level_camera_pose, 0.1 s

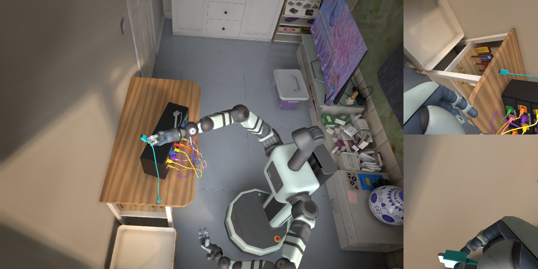R -179 978 613, -67 -52 -52, -66 75 9, 2, tips 11 29 104, 15 48 106, 5 37 53, -9 36 47. L 86 1472 358, -25 -18 95, 52 -85 -2, 15, tips 12 -20 105, 13 -59 106, 6 -37 62, -8 -34 55. Base. Camera 1658, 5 83 55, 100 -5 0
R455745403433448448434575509002t500500500i500500500m500500500r500500500 L521868339475482595552415498015t500500500i500500500m500500500r500500500 B500500500

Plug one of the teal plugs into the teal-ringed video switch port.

R456748404435447446434575506001t503514495i501486494 Lm500500501
